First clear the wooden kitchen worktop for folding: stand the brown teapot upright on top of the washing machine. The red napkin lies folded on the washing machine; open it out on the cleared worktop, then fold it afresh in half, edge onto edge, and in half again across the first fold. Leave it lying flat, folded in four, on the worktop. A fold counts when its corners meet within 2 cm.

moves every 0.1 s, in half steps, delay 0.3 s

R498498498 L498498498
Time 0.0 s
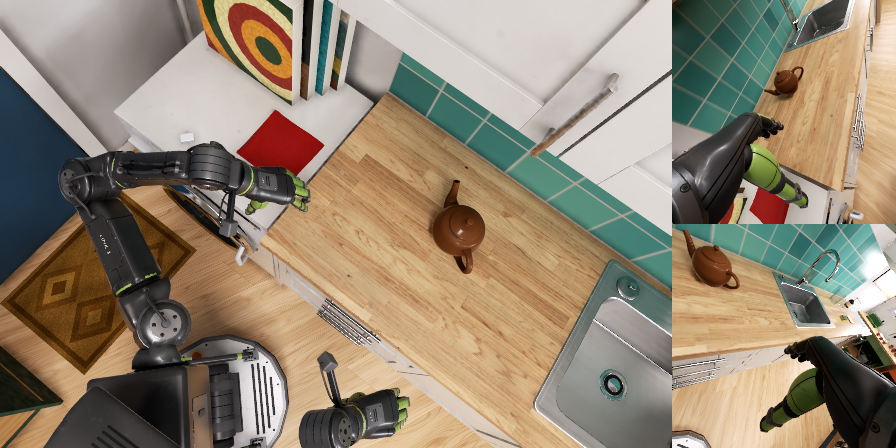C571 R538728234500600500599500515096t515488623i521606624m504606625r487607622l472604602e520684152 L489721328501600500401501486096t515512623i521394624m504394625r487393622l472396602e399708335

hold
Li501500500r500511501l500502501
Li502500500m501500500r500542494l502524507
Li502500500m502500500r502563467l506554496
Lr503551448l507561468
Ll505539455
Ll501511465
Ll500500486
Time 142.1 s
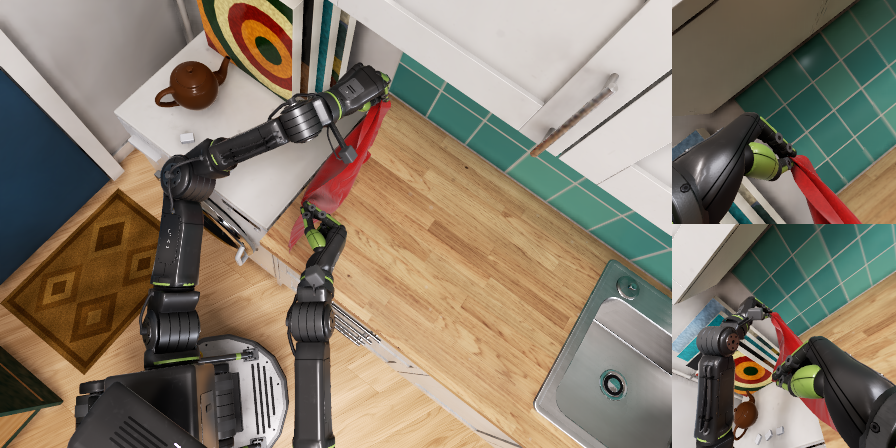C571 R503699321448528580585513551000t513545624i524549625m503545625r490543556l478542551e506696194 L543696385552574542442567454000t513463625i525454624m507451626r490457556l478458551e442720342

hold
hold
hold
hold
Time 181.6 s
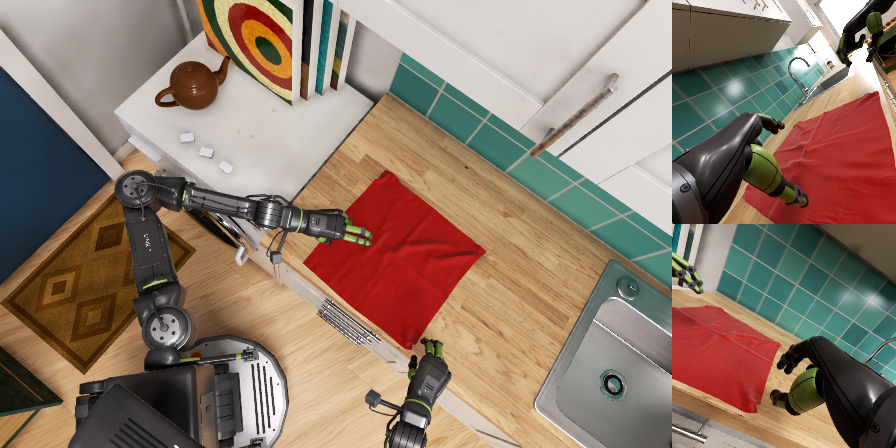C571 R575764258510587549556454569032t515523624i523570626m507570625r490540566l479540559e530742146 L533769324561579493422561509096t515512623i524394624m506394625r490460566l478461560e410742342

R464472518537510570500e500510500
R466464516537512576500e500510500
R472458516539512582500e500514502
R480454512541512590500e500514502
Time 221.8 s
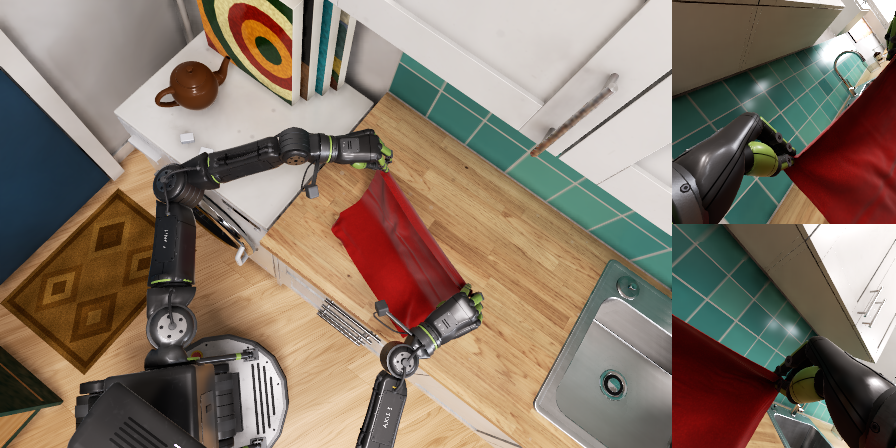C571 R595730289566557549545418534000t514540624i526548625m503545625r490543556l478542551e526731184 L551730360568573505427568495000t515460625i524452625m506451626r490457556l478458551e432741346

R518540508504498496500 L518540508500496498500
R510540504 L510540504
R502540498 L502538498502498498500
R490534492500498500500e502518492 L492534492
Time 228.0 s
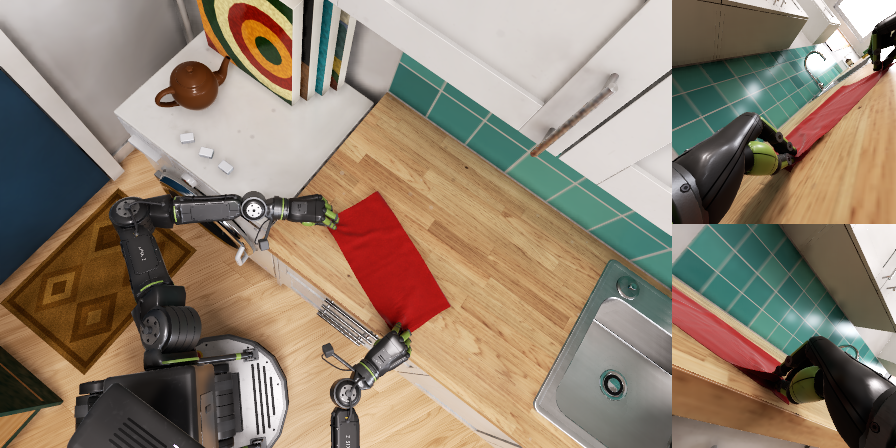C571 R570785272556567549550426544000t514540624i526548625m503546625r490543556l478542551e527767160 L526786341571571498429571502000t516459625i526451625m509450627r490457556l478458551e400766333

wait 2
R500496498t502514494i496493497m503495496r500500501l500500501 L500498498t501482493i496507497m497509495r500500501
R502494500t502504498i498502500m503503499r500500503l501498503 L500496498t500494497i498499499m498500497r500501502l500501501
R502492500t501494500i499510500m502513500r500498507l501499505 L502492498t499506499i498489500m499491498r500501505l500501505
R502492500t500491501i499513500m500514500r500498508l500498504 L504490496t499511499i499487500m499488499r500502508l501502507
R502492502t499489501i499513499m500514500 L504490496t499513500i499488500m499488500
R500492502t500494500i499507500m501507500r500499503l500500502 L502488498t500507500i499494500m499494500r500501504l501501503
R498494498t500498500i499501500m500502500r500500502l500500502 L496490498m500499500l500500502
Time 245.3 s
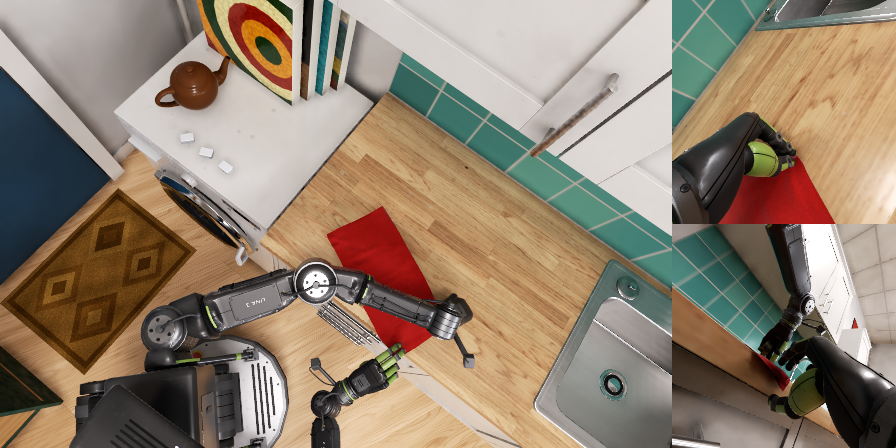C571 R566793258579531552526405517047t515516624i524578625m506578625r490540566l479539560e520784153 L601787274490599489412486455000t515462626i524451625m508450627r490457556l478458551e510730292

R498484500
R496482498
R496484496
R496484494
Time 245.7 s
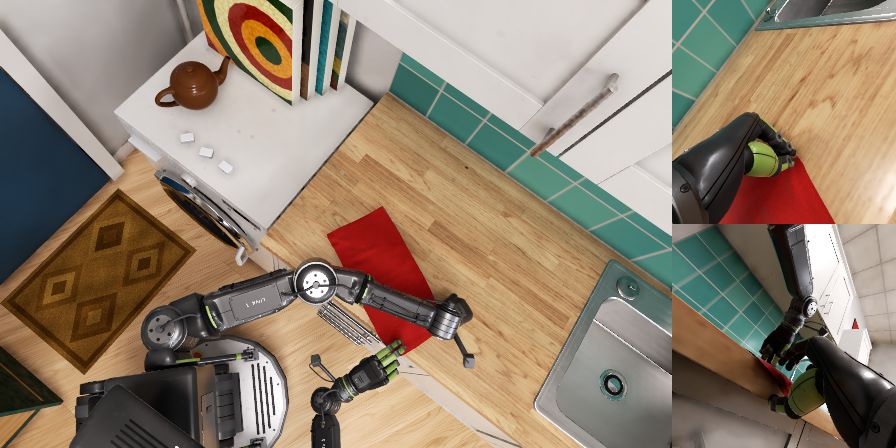C571 R566791260579531552526405517047t515516624i524578625m506578625r490540566l479539560e520783155 L601787274490599489412486455000t515462626i524451625m508450627r490457556l478458551e510730292

R496484492
R496484492
R494484494500500502500
R496484496498500504500
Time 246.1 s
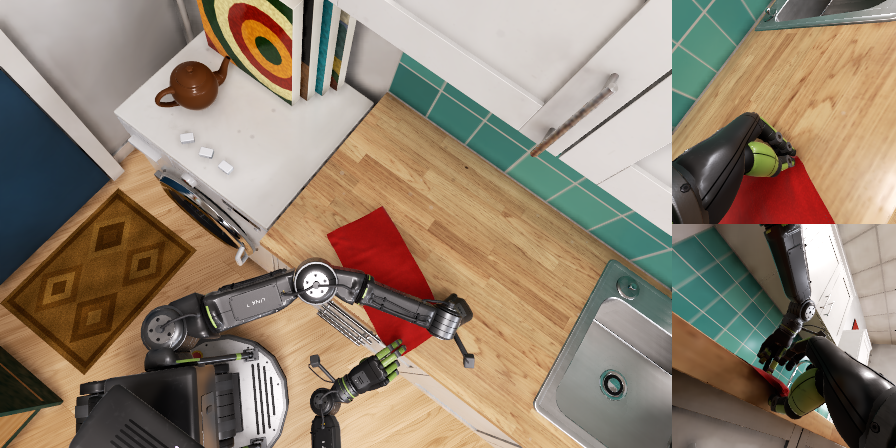C571 R566788259579531552526405517047t515516624i524578625m506578625r490540566l479539560e521781154 L601787274490599489412486455000t515462626i524451625m508450627r490457556l478458551e510730292

R498486498498500504500
R500490498498500502500
hold
hold
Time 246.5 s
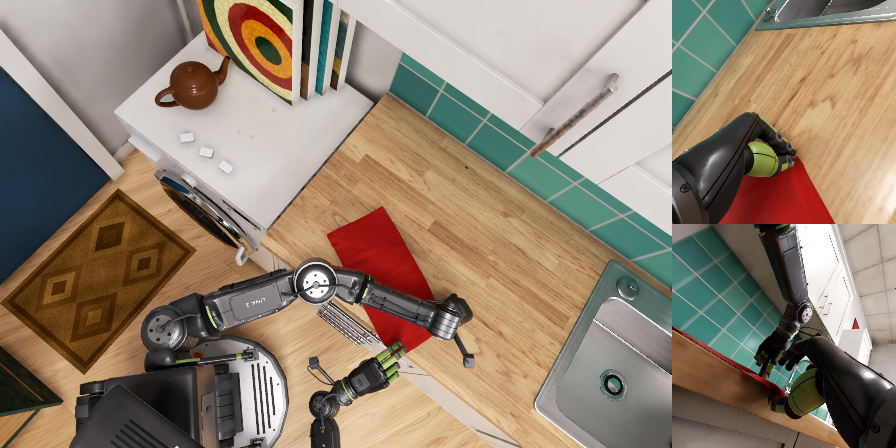C571 R565785258579533552528406518047t515516624i524578625m506578625r490540566l479539560e521780152 L601787274490599489412486455000t515462626i524451625m508450627r490457556l478458551e510730292

hold
hold
R502500500498500504500
R504500502496500506500
R508498502494500508500
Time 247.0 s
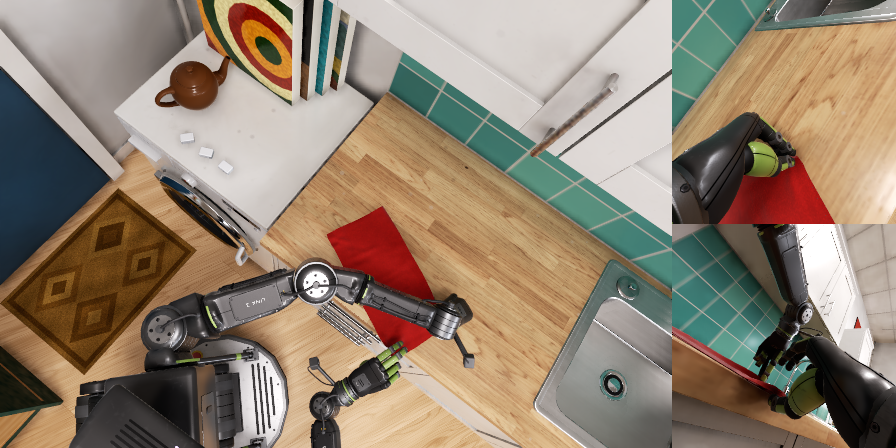C571 R565784258578534552528406519047t515516624i524578625m506578625r490540566l479539560e522779152 L601787274490599489412486455000t515462626i524451625m508450627r490457556l478458551e510730292

R508498502494500510500
R508498502494502510500e510482504
R508496504492500510500
R508496504492500510500
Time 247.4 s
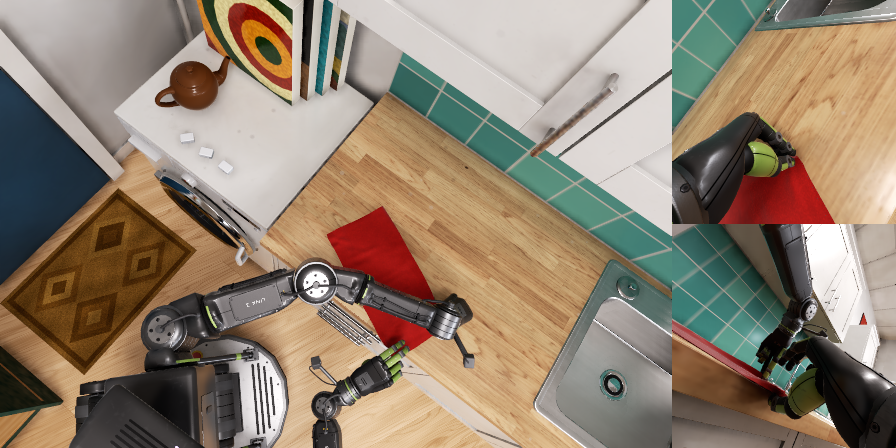C571 R567784259576540551533408522047t515516624i524578625m506578625r490540566l479539560e522778152 L601787274490599489412486455000t515462626i524451625m508450627r490457556l478458551e510730292

R506496502494500510500
hold
hold
hold
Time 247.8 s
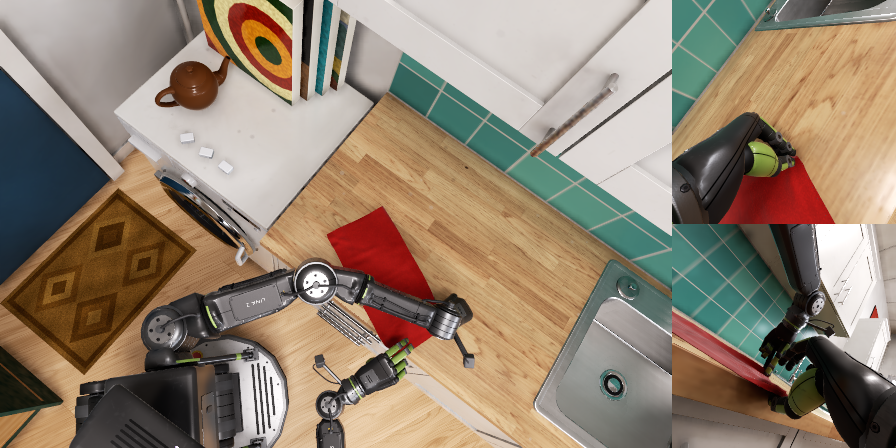C571 R568784259573549548540413527047t515516624i524578625m506578625r490540566l479539560e524775153 L601787274490599489412486455000t515462626i524451625m508450627r490457556l478458551e510730292

Rt500505500i500495500m500495500
R498500498
R498502496498500502500t500505500m500495500
R496502496t500504500i500496500m500495500
R496500498t500504500i500496500m500495500
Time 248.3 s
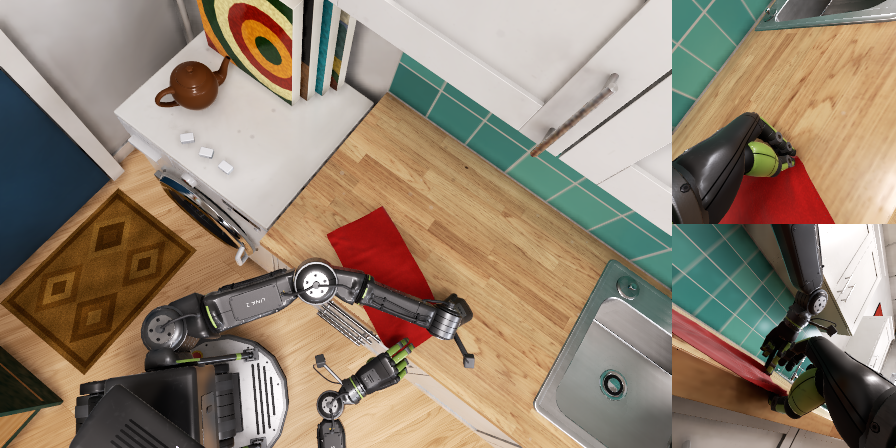C571 R568784260572550548542413528042t515518624i524575625m506575625r490540566l479539560e525774153 L601787274490599489412486455000t515462626i524451625m508450627r490457556l478458551e510730292

R496502498500500502500i500496500m500495500
R496502496t500504500i500496500m500495500
R494502496t500504500i500496500m500495500
R494502496498500502500t500504500i500496500m500495500
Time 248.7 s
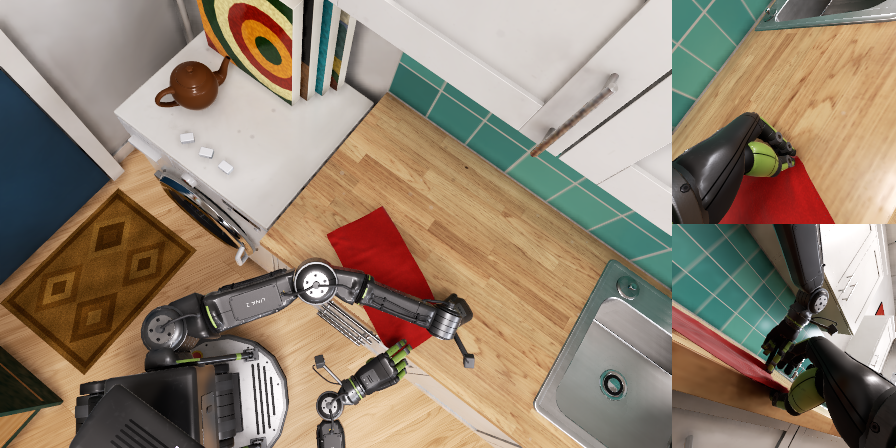C571 R568785259572551547543414528031t515523624i524570625m506569625r490540566l479539560e525774153 L601787274490599489412486455000t515462626i524451625m508450627r490457556l478458551e510730292

R496502498t500504500i500496500m500495500
R498500498t500504500i500496500m500495500
R496502496t500504500i500496500m500495500
R494502496498500502500t500504500i500496500m500495500
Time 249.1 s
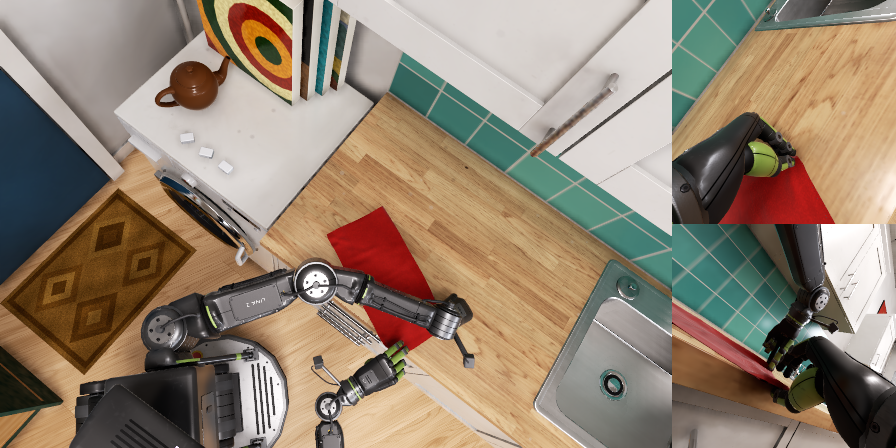C571 R567786259571553547544415529022t515528624i524565625m506563625r490540566l479539560e524774152 L601787274490599489412486455000t515462626i524451625m508450627r490457556l478458551e510730292

R496502496t499504500i500496500m500495500
R496500498t499504500i500496500m500495500
R496502498500500502500t500505500i500496500m500495500
Rt500505500i500496500m500495500
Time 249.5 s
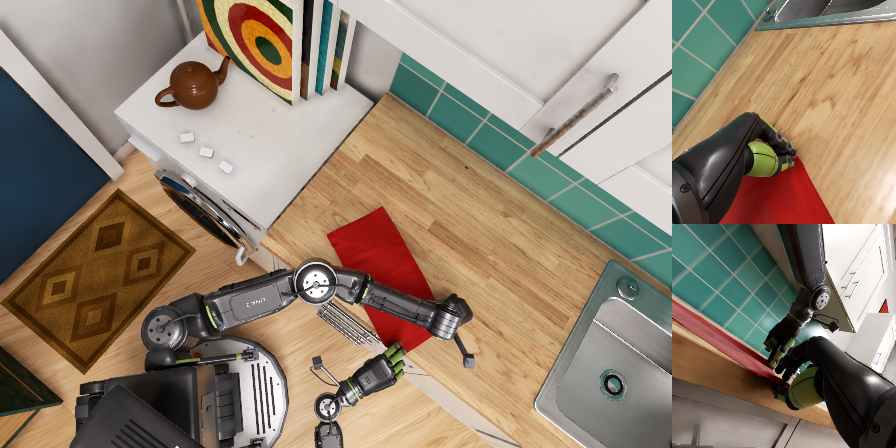C571 R567787258570554546545416530011t516532624i524560625m506557625r490540566l479539560e524775152 L601787274490599489412486455000t515462626i524451625m508450627r490457556l478458551e510730292

Rt500505500i500495500m500495500
Rt500505500i500495500m500495500
Rt500506500i500495500
Rt500507499i500495499
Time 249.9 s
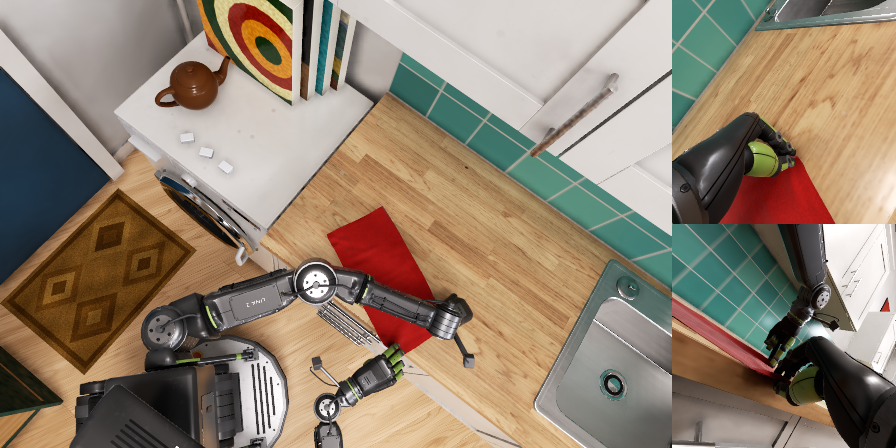C571 R566788258570555546546416530001t515538625i524556625m506551626r490540566l479539560e524775151 L601787274490599489412486455000t515462626i524451625m508450627r490457556l478458551e510730292

Rt500506499i500495499
Rt500509497i499497499m500494497l500500499
Rt501514495i498496498m499492495r500500498l500500498
Rt501518493i497494497m499490494r500500497l500500497
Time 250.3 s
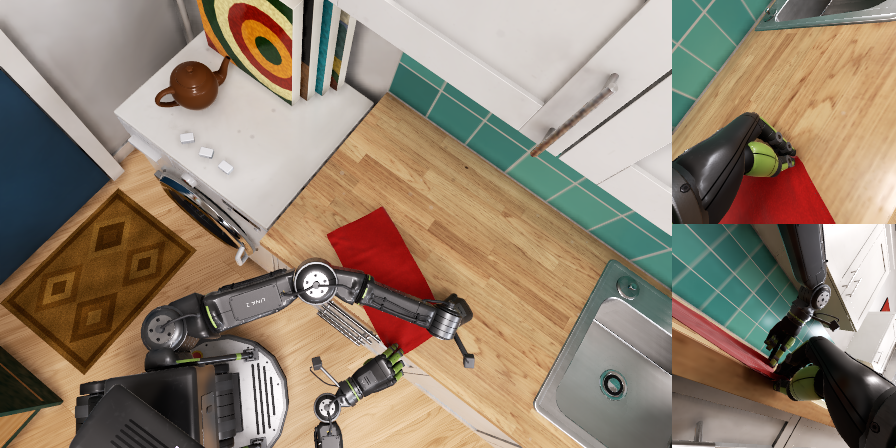C571 R566788258570555546546416530000t515538626i524551626m506550627r490540566l479539560e524775151 L601787274490599489412486455000t515462626i524451625m508450627r490457556l478458551e510730292

Rr500500497
Rr500500497l501500497
Rr500500497
R500496498r500500497l501501498 L498498500
R504494498498498498500r500500497l500500498 L500494500498496496500
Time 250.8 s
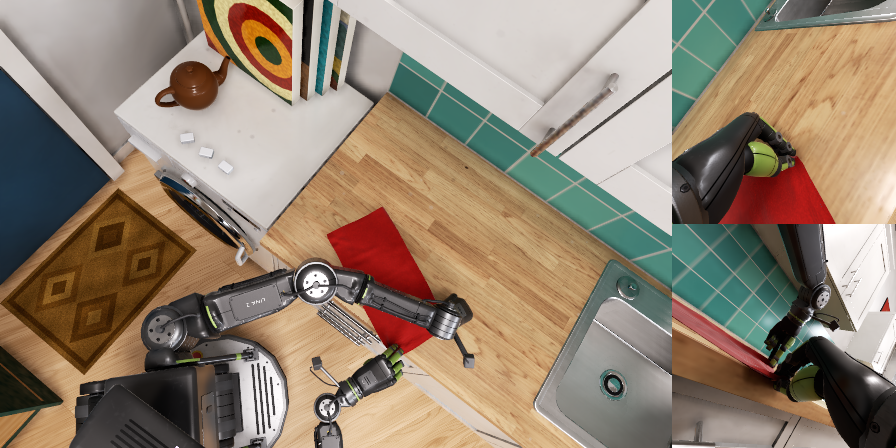C571 R566788258570555546546416530000t515539625i523550625m507551627r490540563l479539557e524775151 L601787274490599489412486455000t515462626i524451625m508450627r490457556l478458551e510730292

R510490496496496498500l500500498 L504490500494494492500
R518482492494492496500r500501497l500500498 L510482500490490488500
R526476488494488494500l500501498 L514476500488488482500
R534478484490484492500e510462470 L518476500486484478500
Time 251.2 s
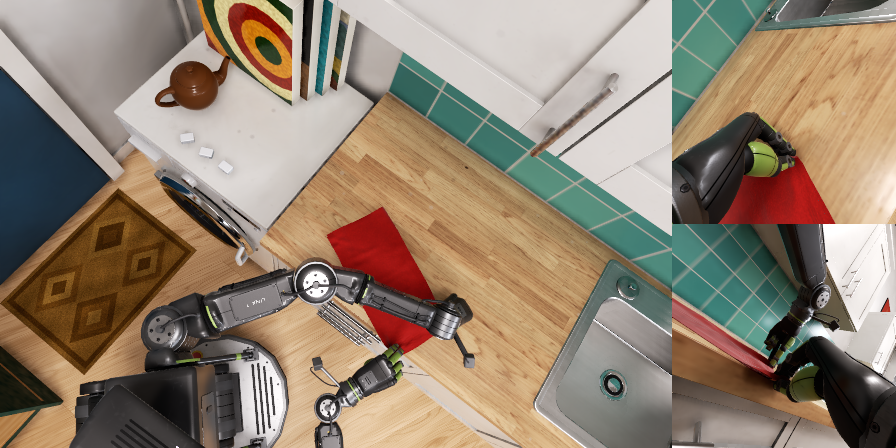C571 R567787258570555546545416531000t515539625i523550625m508551627r490540560l479540554e524774151 L601786274491599488412487454000t515462626i524451625m508450627r490457556l478458551e510730293

R538478482488482490500r499501499l500501499e510456470 L520480498484484476500
R542482480486480488500l500501499e506464468 L524484498482484476500
R546484478486478486500r499501499e504470472 L526486498480484476500
R546486478486478486500r500502499 L526490496480484476500
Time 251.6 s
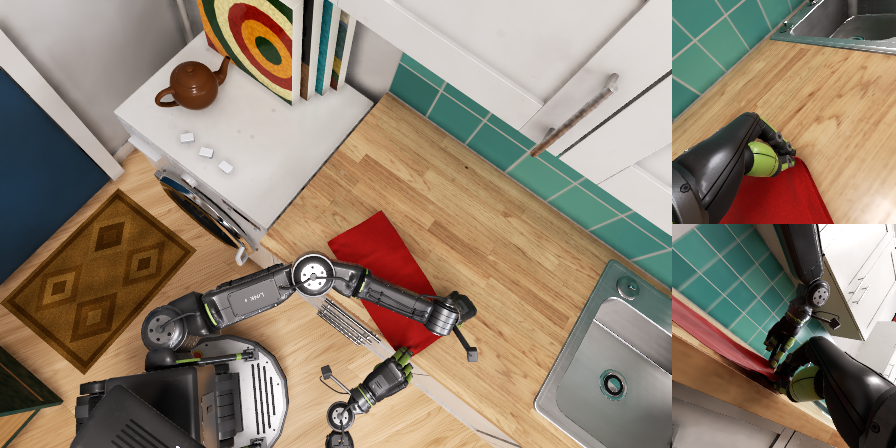C571 R573784256568554549538416540000t515539625i523550625m508551627r491541557l479541552e526768146 L605783274505598479416493447000t515462626i524451625m508450627r490457556l478458551e509729296

R544486478484480486500 L526488496480482476500
R544484478484480486500 L526488496478482476500
R544482482484478486500 L526488496480484476500
R540486482484478488500 L524490496482486478500e504508494
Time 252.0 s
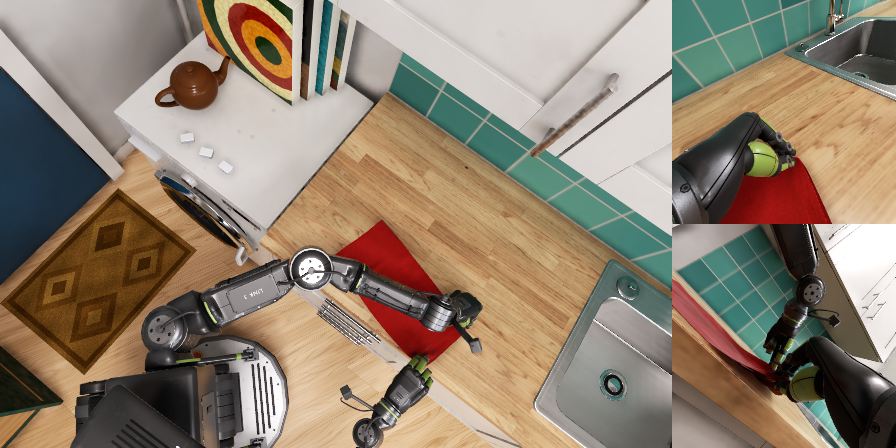C571 R583780252565553554522419554000t515539625i523550625m508551627r490542556l478542551e527761140 L612780273525591467422499437000t516462626i524451625m508450627r490457556l478458551e507730299

R538488484486480488500 L524492494482486478500
R540490480484482488500 L524488496482484478500
R538490478484482486500 L522488496482484478500
R526476488486478484500 L514480500484488480500
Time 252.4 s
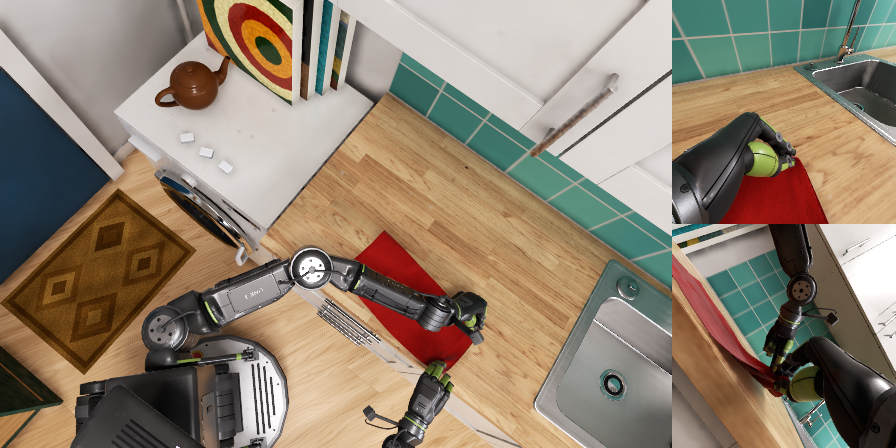C571 R593777248562554557504425566000t515539625i523550625m508551627r490543556l478542551e525765138 L619777272544579457430500428000t516462626i524451625m508450627r490457556l478458551e508732300

R512470496484476482500 L504474504488492484500
R498458504484478480500 L494462510492496488500
R486454510484478480500 L486456510494500492500
R482452512482476480500 L480456512496500496500
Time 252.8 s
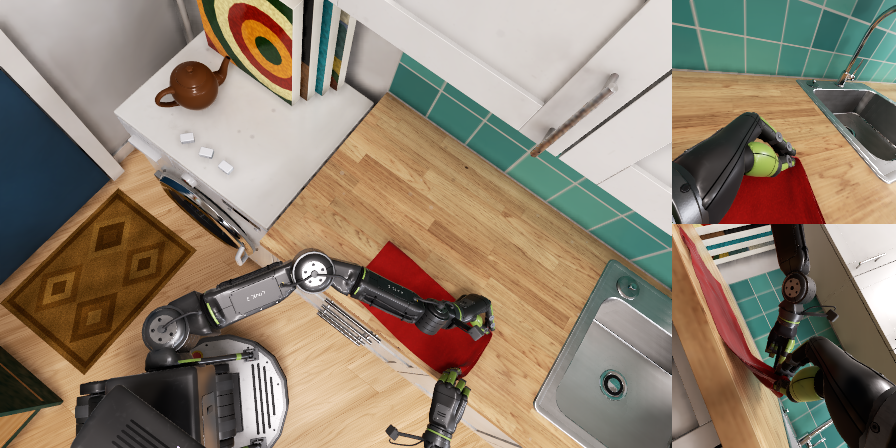C571 R601775244559554559487434574000t515539625i523550625m508551627r490543556l478542551e523775146 L625774271560564453438500421000t516462626i524451625m508450627r490457556l478458551e508734299

R482452512482476480500 L480456512496502496500e486474520
R482452512482478480500 L482454512496502496500e484478520
R482454512482478480500 L482456512496502496500e484484520
R484456512482476480500 L482456512496502494500
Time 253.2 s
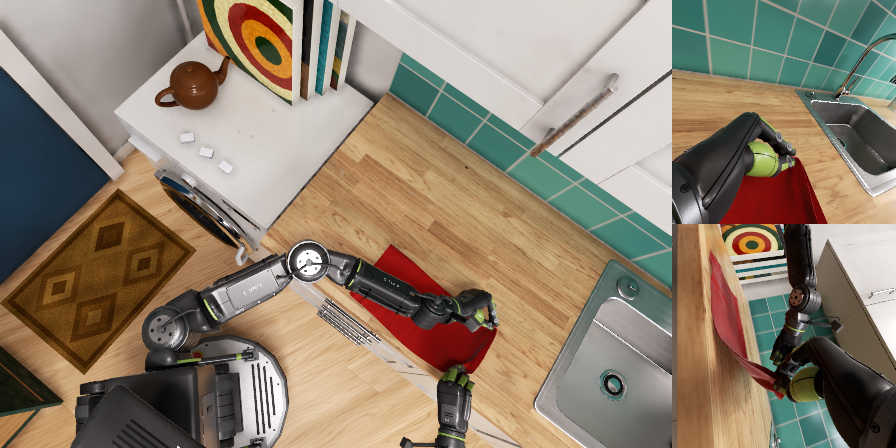C571 R600766246557554563464448577000t515539625i523550625m508551627r490543556l478542551e527767150 L623766273565558451440500420000t516462626i524451625m508450627r490457556l478458551e505732304

R484454512484476480500 L484454512498502494500
R482454510484478482500 L484458510498502496500
R484456508484480482500 L484458510496502496500
R488464506488484486500 L486466508
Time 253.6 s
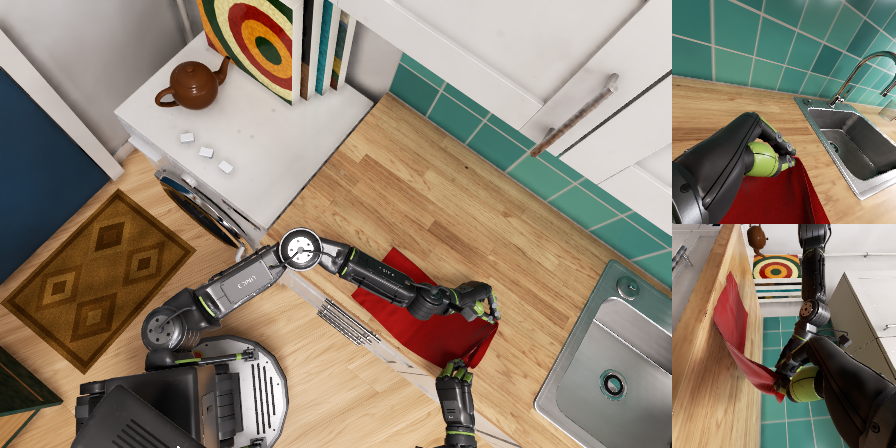C571 R596757249554554565444465575000t515539625i523550625m508551627r490543556l478542551e530756155 L620756276566554448439500421000t516462626i524451625m508450627r490457556l478458551e501727309

R490476506492488490500 L490476504498500498500
R494488502494494494500 L494486502
R496494498498498498500 L496494500500500498500
hold
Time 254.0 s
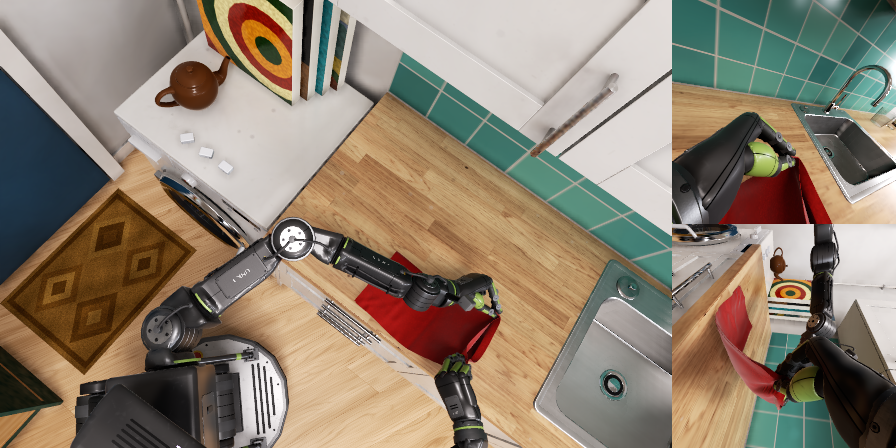C571 R593748251551554567429482568000t515539625i523550625m508551627r490543556l478542551e531746161 L617748279567551446438500422000t516462626i524451625m508450627r490457556l478458551e498724313

hold
hold
hold
hold
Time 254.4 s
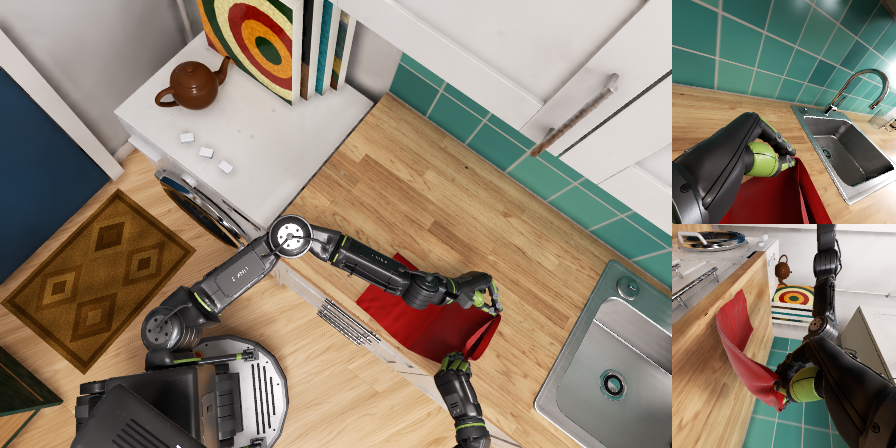C571 R593747252550555567427485566000t515539625i523550625m508551627r490543556l478542551e531744163 L617746280568550446438500422000t516462626i524451625m508450627r490457556l478458551e497724314

R496498496 L496498496
hold
L496498498
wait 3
R490500502498498496500 L492500502
R484502508494494492500 L484502508498500498500
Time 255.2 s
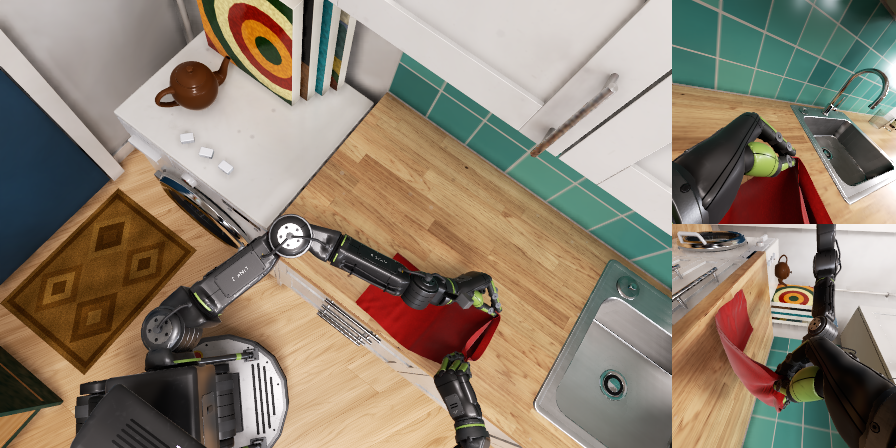C571 R593747252550555567427485566000t515539625i523550625m508551627r490543556l478542551e531744163 L616746279568550446438500422000t516462626i524451625m508450627r490457556l478458551e497724314

R474504516490488486500 L474504518496500496500e482504524
R464504522486484480500 L466506524496500494500e472504532
R460506526484482478500 L460506528496500494500e468516538
R458506528482480478500 L460510528496500494500e466522538
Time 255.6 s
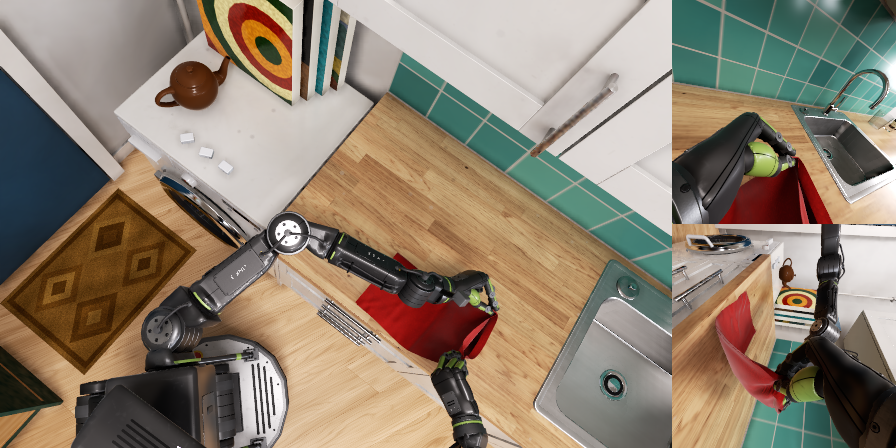C571 R591748253550555567424491564000t515539625i523550625m508551627r490543556l478542551e531744163 L614747281568549446438500422000t516462626i524451625m508450627r490457556l478458551e495724316

R458508528482480476500 L460512528496500494500e464520536
R460512526484482476500 L460512528496502494500e464520534
R462516522484482478500 L462516526496500496500e466522530
R464518522484480478500 L464520524498500496500e468522526
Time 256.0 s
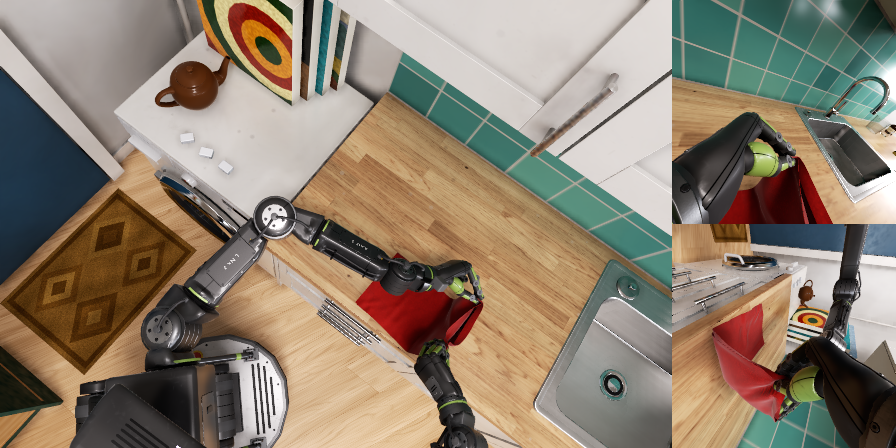C571 R582749260550555567416512553000t515539625i523550625m508551627r490543556l478542551e531741166 L606749288571544444438500422000t516462626i524451625m508450627r490457556l478458551e488727325

R464522522484480478500 L466524524
R464524524484482478500 L466524524498500498500
R464526524484482478500 L466524524
R464526522484482478500 L464526524
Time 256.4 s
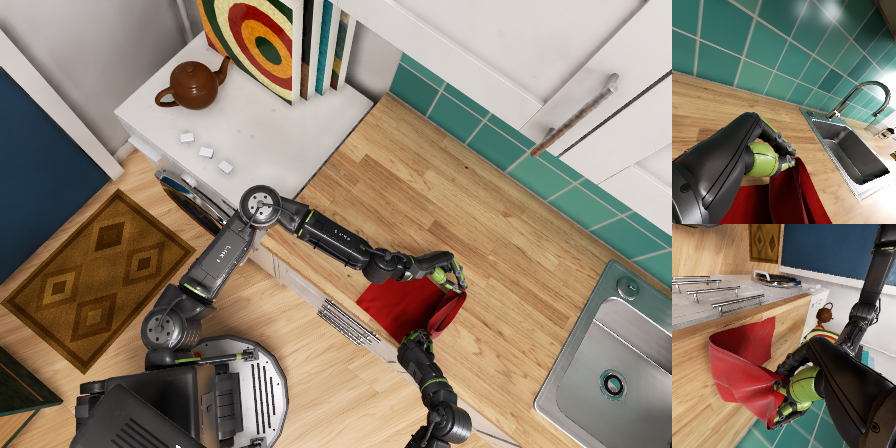C571 R575754266550554567413533537000t515539625i523550625m508551627r490543556l478542551e531740169 L598753294572540443438501422000t516462626i524451625m508450627r490457556l478458551e480732332

R464524522484482478500 L464524524500502498500
R466522522484482478500 L466524524
R468524522484484480500e492480524 L468526522
R470526520484484480500e492472524 L470526520
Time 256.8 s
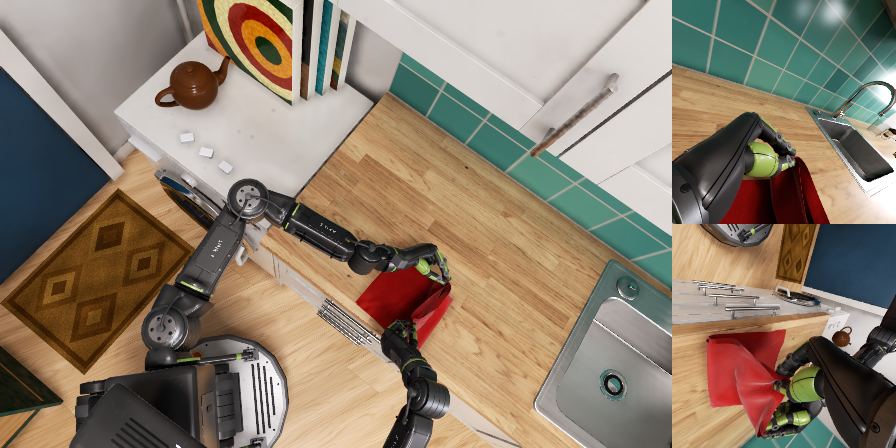C571 R567760272550554568417551520000t515539625i523550625m508551627r490543556l478542551e530739173 L591760300572539443438500422000t516462626i524451625m508450627r490457556l478458551e472736337

R472524518486484482500e490474522 L472526518502500502500
R472524516486484484500e490480526 L474524516502500504500
R474526514486486482500e490482526 L474524516502500504500
R476524516486486482500e488490526 L476524518504500504500
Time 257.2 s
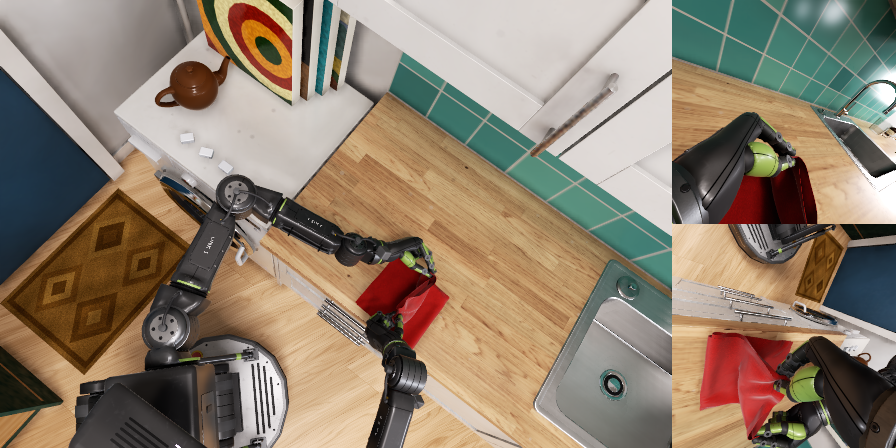C571 R560766277550555567425566503000t515539625i523550625m508551627r490543556l478542551e529735178 L585766306572539442437501422000t516462626i524451625m508450627r490457556l478458551e464740341

R476524516486486484500 L476526516504500504500
R478522514488488486500 L478522514
R482516508492490490500 L482516510502500502500
R488510504494494492500 L488508506
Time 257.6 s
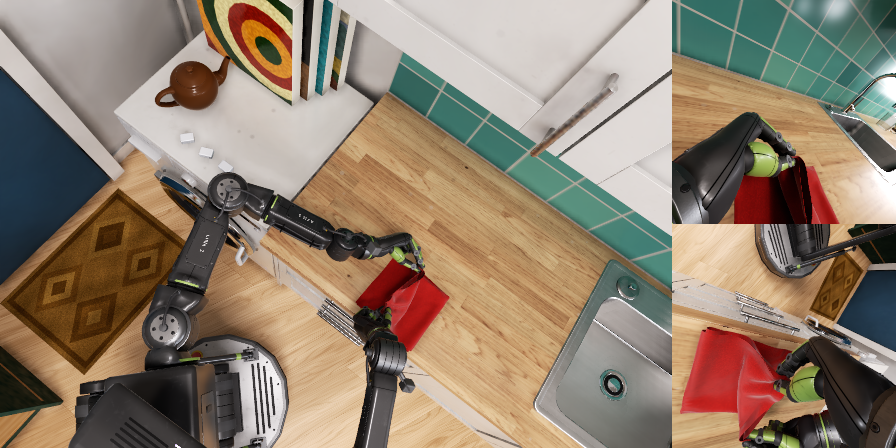C571 R555772281550556567434574487000t515539625i523550625m508551627r490543556l478542551e527731183 L579772310571542443437500422000t516462626i524451625m508450627r490457556l478458551e459742342

R494504500 L494502500502500502500
hold
hold
hold
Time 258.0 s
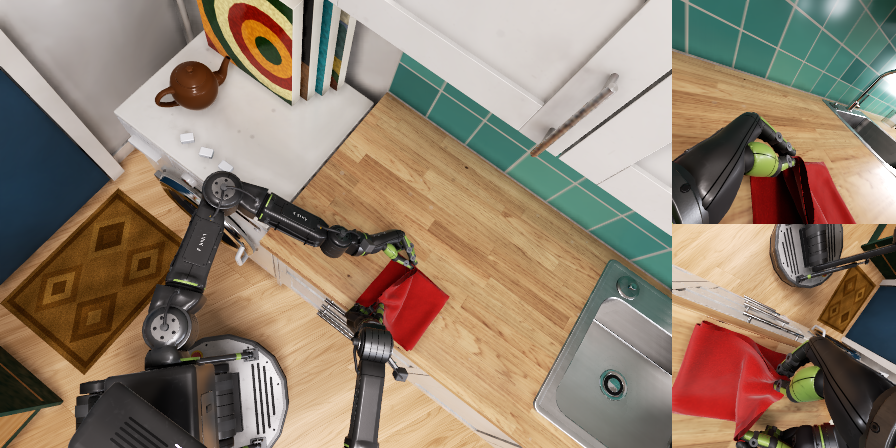C571 R552776284550556566441578478000t515539625i523550625m508551627r490543556l478542551e525731187 L576776312570544444437500422000t516462626i524451625m508450627r490457556l478458551e456743343

hold
hold
L500496498
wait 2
L498496498
hold
R494500500500498498500 L496498500
R492502502498496496500 L494502502
R486508506494494494500 L488508504502500502500
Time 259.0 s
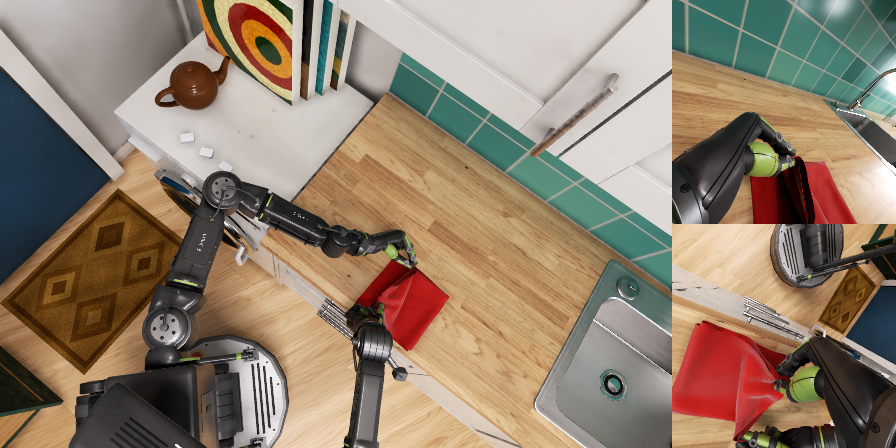C571 R552776284550556566441578478000t515539625i523550625m508551627r490543556l478542551e525731187 L577776313570544444437500422000t516462626i524451625m508450627r490457556l478458551e456742343

R482512510492492492500 L484514508504500504500
R480514510490490490500 L484518510504500506500
R482514508490492490500 L484518508504500506500
R484514508492492492500 L488514506506500506500
